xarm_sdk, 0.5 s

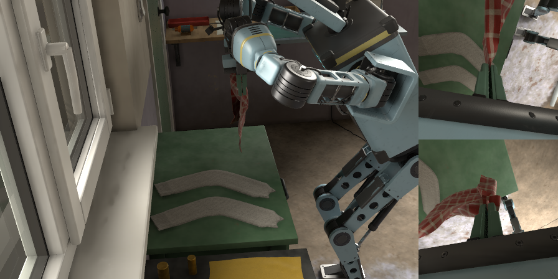R 471 -62 404, -2 1 -100, -17 -98 -1, 3. L 460 143 399, -3 -1 -100, -100 -1 3, 2. Base. Camera 568 1636 1058, 0 -87 -49, -100 3 -6
right.set_servo_cartesian([471.2, -61.7, 403.6, -179.7, 1.2, -10.0])
right.set_gripper_position(20)
left.set_servo_cartesian([459.9, 142.9, 399.1, 178.5, -0.4, -89.5])
left.set_gripper_position(17)
base.move(0.0, 0.0, 0.0)

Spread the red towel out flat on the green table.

right.set_servo_cartesian([405.7, -67.4, 358.6, -182.1, 10.6, -12.1])
right.set_gripper_position(37)
left.set_servo_cartesian([399.8, 139.2, 353.8, 169.4, 0.1, -87.6])
left.set_gripper_position(9)
base.move(0.0, 0.2, 0.0)
